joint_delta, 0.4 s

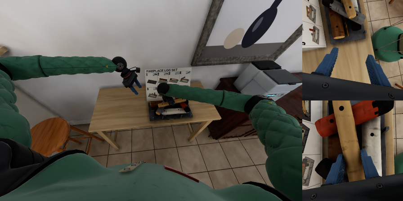R joints 62 29 -91 107 -134 105 143, 675 -76 910, 19 -41 -89, -90 -43 0, 32. L joints 82 60 -98 121 -83 57 -43, 630 186 1064, -6 -47 -88, -99 14 -1, 57. Torso joints 852. Base. Head 9 52. Camera 139 15 1604, 60 9 -79, 16 -99 0

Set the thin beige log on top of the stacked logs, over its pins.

R500500500498500500499516 B500500500
